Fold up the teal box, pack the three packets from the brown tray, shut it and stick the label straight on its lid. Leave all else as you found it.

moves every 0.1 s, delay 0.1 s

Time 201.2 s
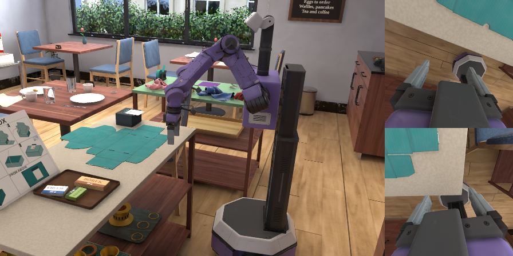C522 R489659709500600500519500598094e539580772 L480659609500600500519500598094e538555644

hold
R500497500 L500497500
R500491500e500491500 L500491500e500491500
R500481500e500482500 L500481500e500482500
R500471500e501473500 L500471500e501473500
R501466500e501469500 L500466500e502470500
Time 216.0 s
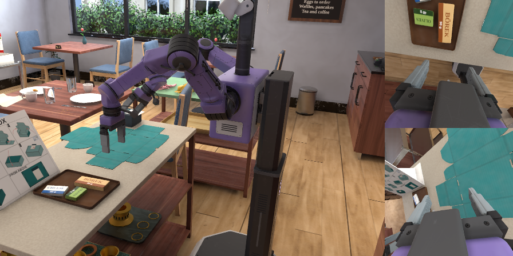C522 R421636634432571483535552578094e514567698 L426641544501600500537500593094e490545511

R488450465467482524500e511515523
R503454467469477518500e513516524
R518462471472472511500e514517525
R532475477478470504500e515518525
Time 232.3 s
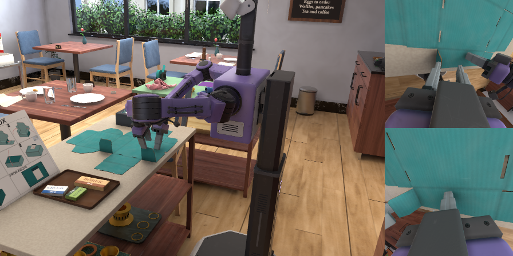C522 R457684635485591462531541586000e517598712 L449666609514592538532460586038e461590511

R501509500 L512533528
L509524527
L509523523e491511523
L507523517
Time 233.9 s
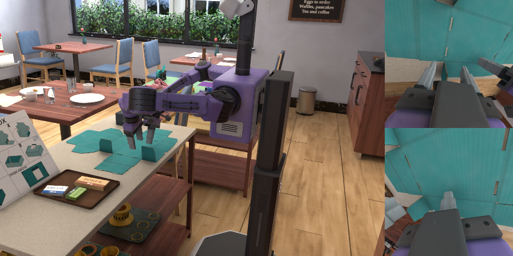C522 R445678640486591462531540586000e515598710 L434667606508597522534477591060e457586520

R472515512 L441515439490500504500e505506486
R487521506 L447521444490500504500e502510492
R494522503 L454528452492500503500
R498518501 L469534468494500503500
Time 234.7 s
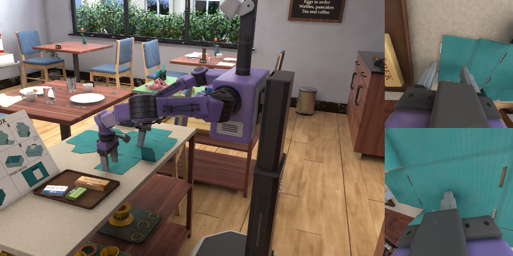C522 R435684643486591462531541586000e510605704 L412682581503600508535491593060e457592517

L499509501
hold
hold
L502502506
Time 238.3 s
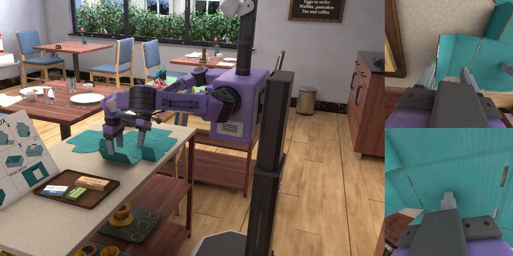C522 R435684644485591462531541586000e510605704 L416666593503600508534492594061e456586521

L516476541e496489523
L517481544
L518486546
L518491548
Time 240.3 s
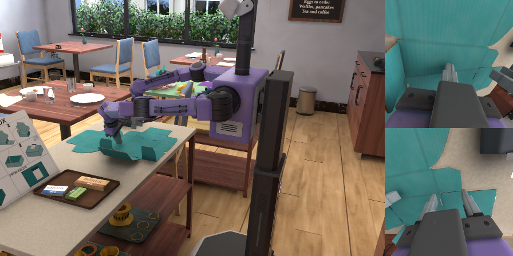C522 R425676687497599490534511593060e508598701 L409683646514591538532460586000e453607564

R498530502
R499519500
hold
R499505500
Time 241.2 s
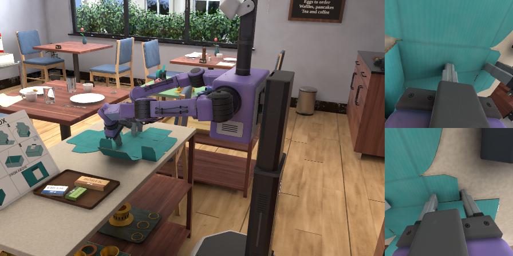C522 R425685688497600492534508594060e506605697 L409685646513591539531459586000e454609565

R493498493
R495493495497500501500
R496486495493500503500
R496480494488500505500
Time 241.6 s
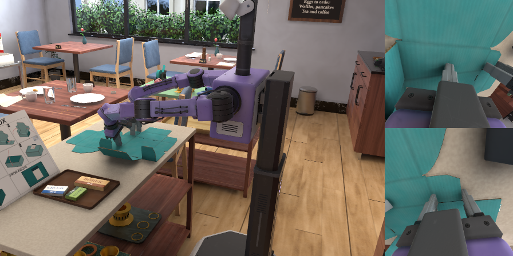C522 R423684687497600492534508594061e505605695 L408685646513591539531459586000e454609565

R495476492484500506500
R494473490482500507500
R494473488482500507500
R493475485483499507500
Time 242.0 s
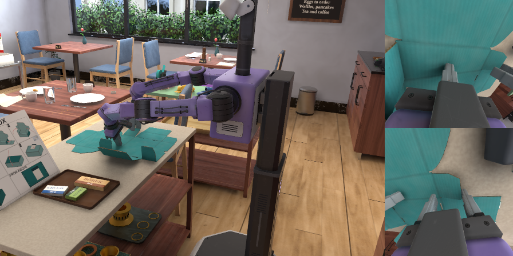C522 R423677686493598480533521592061e508603700 L408685646513591539531459586000e454609564

R492480483484499506500
R490485479487500505500
R489491475490500504491e499506499
R487496470
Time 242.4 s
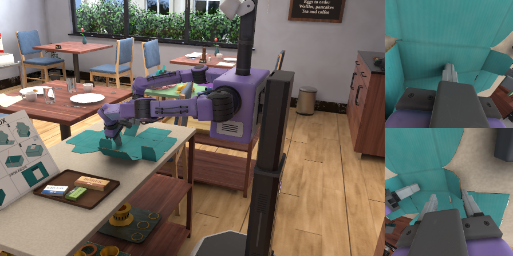C522 R422670682487593465531538587061e510602704 L408685646513591539531459586000e454609565

R485502466496500501481
R485511465
R485520467 L501508501
R486528469499499500500
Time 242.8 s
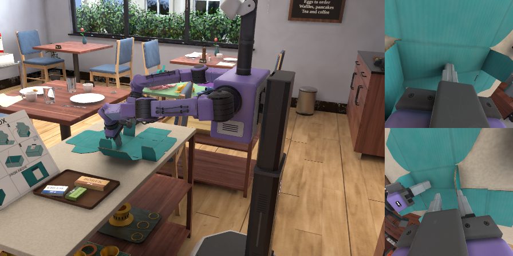C522 R419665674485591461531542586039e508601701 L408684645512591539531459586000e454609565

R488534473
R487525474
R491524479 L501507501
R493523484
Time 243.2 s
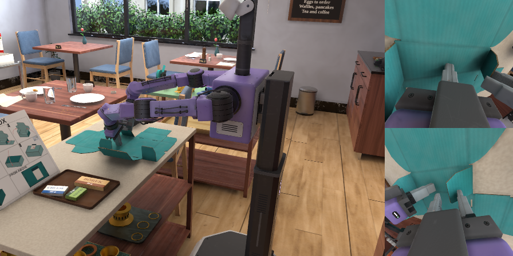C522 R415673664486591460530542586040e504606694 L409685645513591539531459586000e454609564

R494522490500501500500
R496515494
R498506498
R504488501503500499500
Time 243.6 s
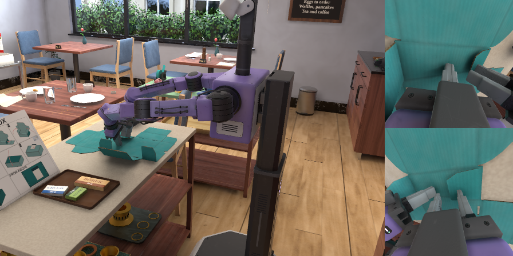C522 R414679660486591460530542586040e502609689 L408685645513591539531459586000e454609565

R511470504506500497520e509476522 L501505501
R525457507510500496500e515462536 L503494502
R540455510512500495500 L509483502
R558469512512500495500 L527479495e490478470
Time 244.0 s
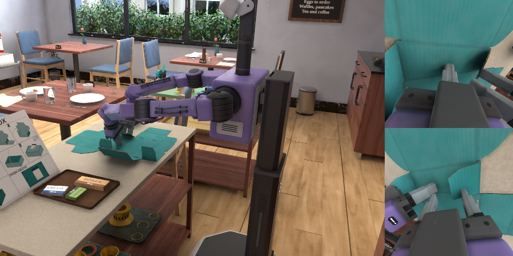C522 R416673660487593465531537587060e504604694 L409684645513591538531459586000e454609564

R572487513511500495500 L547480484e488472452
R581502513510500495500e544473546 L567488474e491472441
R583510513510500495500e545480541 L577494469e494472443
R583514513509499495500e545483536 L580499467500500499500e499474450
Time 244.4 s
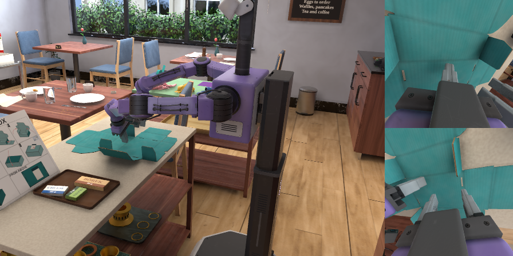C522 R435666665491597477533524591060e515591709 L419679643513592538531460586000e451601553

R582516513509499495500e544486530 L580500468e500476458
R575521512508500495500e538492524 L573501471e502480467
R565527509507500496500e530498518 L562503475
R544534505505500497500e515507510 L544509482
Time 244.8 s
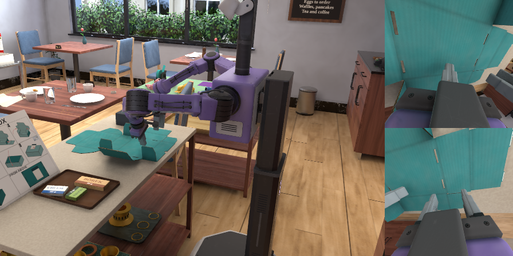C522 R460671670494599487533514593060e528586721 L444679635512591538531460586000e451593539

R524537502e502513503 L527516488
R508534500e494516499 L513522494
R502527499 L506523498
R500516498 L502517499500500499500
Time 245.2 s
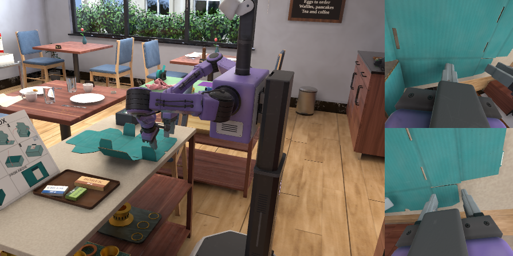C522 R471681672497600492533509594060e531589723 L455682630513591538531460586000e452592535

L501510500
L501508499
hold
R500503500
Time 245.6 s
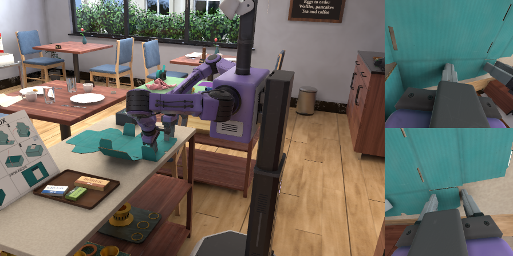C522 R471685671496600492533508594060e530591722 L455685630513591539531459586000e452594536

hold
R500503499
R498502495
R496501491499499499500
R496500491
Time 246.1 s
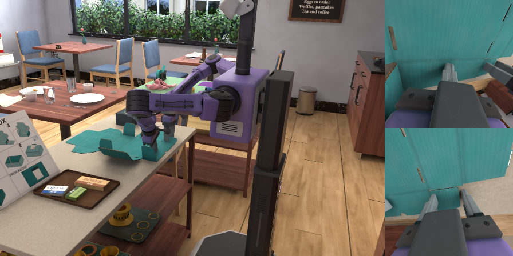C522 R471685671497600493533508594061e530591722 L455685630513591539531459586000e452594536

R496498492498499500500
R497492496496500502500
R497486496493500503500
R496478495488500505500
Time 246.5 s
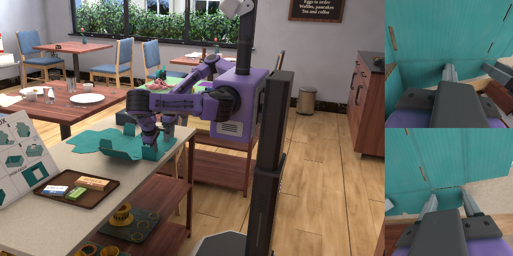C522 R470684670497600492533509594062e528590721 L455685630513591539531459586000e452594536

R496474493485500506500
R495472491482500507500
R494473488481500508500e529509514
R493476486482500507500
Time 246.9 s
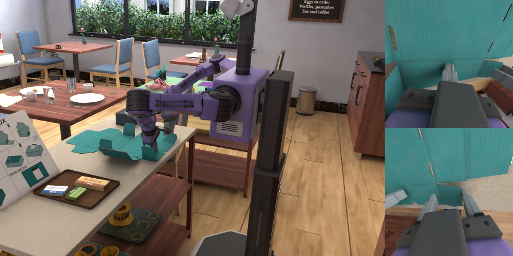C522 R470676669493597478532524592062e535590725 L455685630513591539531459586000e452594536

R492479483484500507500
R491485479487500505500
R489490475490500504491
R487496471
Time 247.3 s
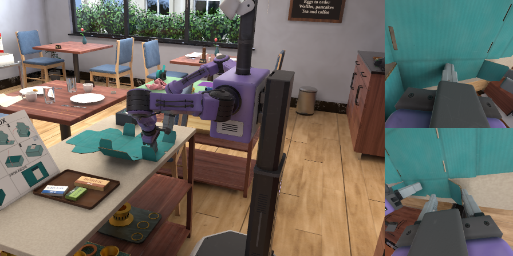C522 R468669665487592464530538587061e541591728 L455685630513591539531459586000e452593536

R486502467496500501480
R485511466e474504489
R486519467e473509488
R487527470e474513488
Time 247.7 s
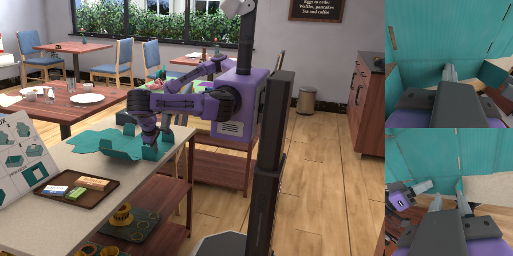C522 R465665655486591461530541586037e537590726 L455685630512591539531459586000e452594536

R488533473e474515487
R488524474
R492522477
R494523483
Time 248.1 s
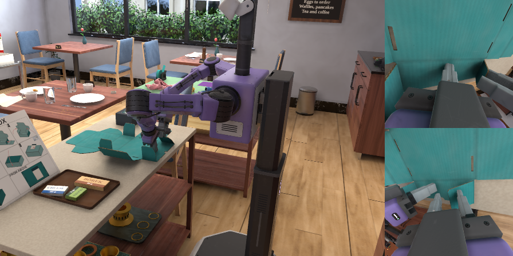C522 R462674647487591460530542586040e528593721 L455685630513591539530459586000e452594536

R495521490
R497515495
R498505499501500500500
R495486504503500499500
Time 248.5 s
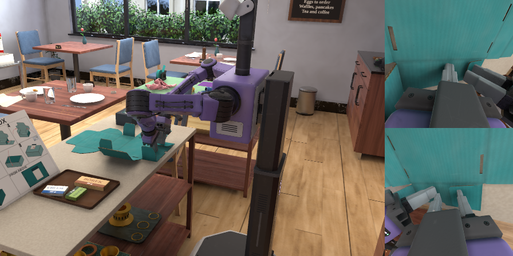C522 R461680643486591460530542586040e524596718 L455685630513591539530459586000e452594536

R492469511506500498520e498481497 L501505500
R489456526510500496500e504472500 L499494501
R490455542512500495500e508472502 L493482503499499500500
R492470560513500495500e513479506 L474478511
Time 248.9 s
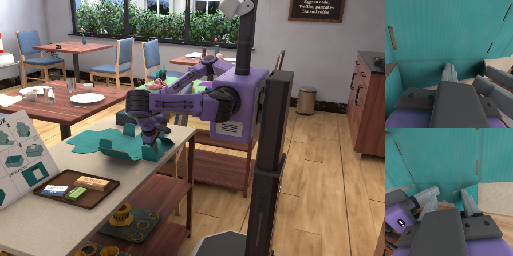C522 R459671647488593466531536588060e524592718 L455684630514591539530459586000e452594536

R496487572512500495500e517490510 L453480519
R498503580511499495500e519499512 L442490523
R499511585510500495500e518505512 L442499523
R499514586510500496500 L456508518
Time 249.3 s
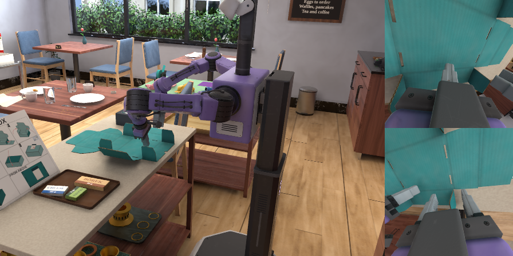C522 R456667668492597478532523592060e528587721 L442679635513591538530460587000e451593539

R500515584510500496500 L471514512
R501521577509500497500 L486520506
R501527566508500497500e502513503 L494523502
R500534544e498518501 L498518501
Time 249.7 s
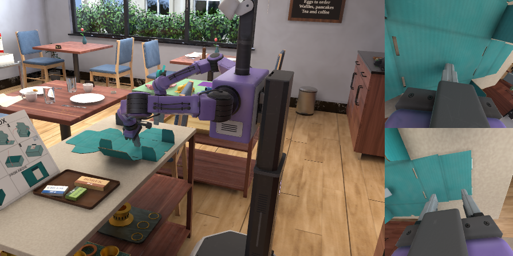C522 R455671694496599488532513594060e533588724 L433683638514591538530459586000e451598545

R499538524e493518498
R499534507e491517497 L499508499
R498528500e493512497
R498517499501500500500e495508498
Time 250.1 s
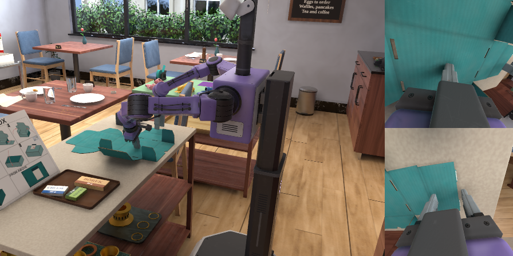C522 R455682702497600491532509594060e531594724 L433685639513591539530459586000e451600546

hold
hold
hold
hold
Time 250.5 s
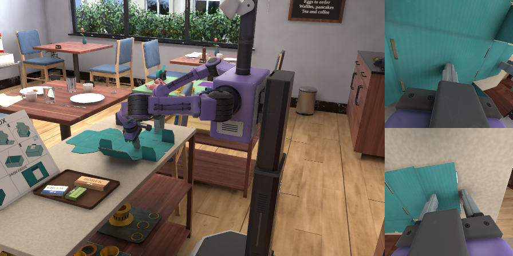C522 R455685702497600492532508594060e530595723 L433685639513591539530459586000e451600546

R496502495
R494502490
R493501489
R494500491
R496494495
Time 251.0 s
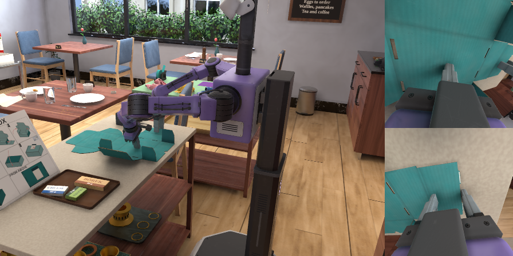C522 R454685700497600493532508594061e529595722 L433685639513591539530459586000e451600546

R496488494
R496480493
R495477491
R494476488e502490500
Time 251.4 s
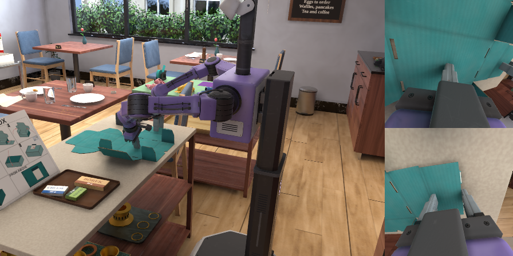C522 R454682699497600493533507594061e529593722 L433685639513591539530459586000e451600546

R493477486e500492499
R493479485
R492482484
R492485483
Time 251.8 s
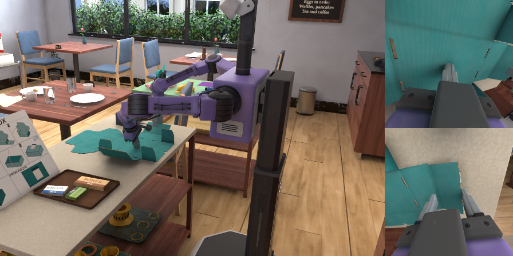C522 R453674697497600493533507594061e529590722 L432685638513591539530459586000e451600545

R493487485
R497490496
R503496511
R508509523
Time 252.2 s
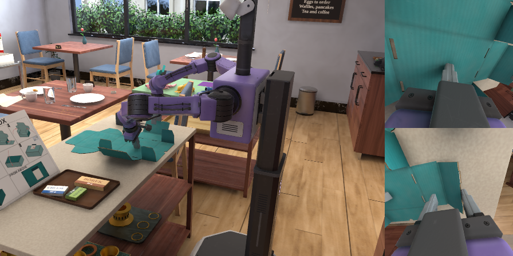C522 R451669693497600493533507594060e528588721 L432685638513591539530459586000e451600545

R510523529e514514510
R507537522e506520506
R504543513e499522502 L500507500
R500536503
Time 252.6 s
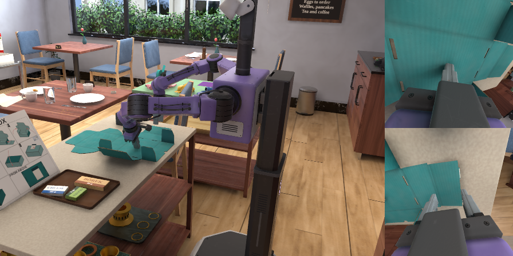C522 R454674700497600492532509594060e531590723 L432685638513591539530459586000e451600545

R498524496
R496512493
R495505491
R495494491
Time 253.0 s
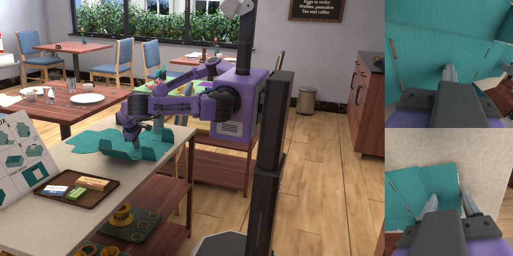C522 R454683700497600492532509594060e530595723 L432685638513591539530459586000e451600546

R494483490
R493472486 L500507500
R492465482e499485498
R490462477
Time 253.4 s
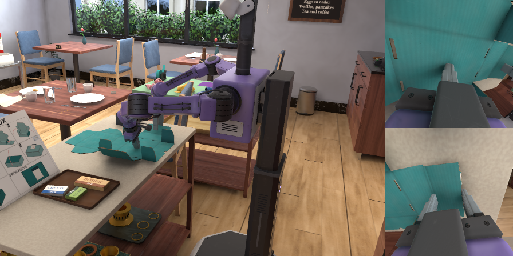C522 R453679698497600493533508594061e529592722 L432685638513591538530460586000e451600546

R488461473
R487463470
R485466467
R484471463e485486486
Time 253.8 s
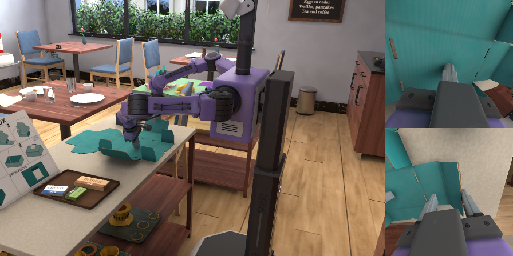C522 R451667691497600493533508594060e527587720 L432685638513591539530459586000e451600546

R483476460e481489483
R482480456e478491480
R481485454e476492477
R480491452e474496475
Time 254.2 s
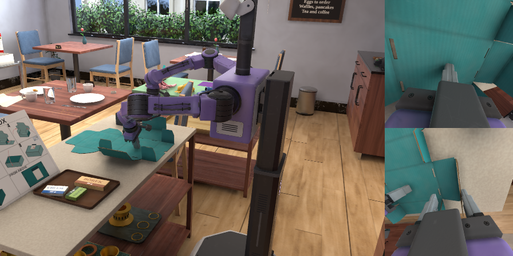C522 R447659679497600492533508594060e522582715 L432685638513591539530459586000e451600545

R481493454
R486483466
R495470480500500501490
R515469490501500502500
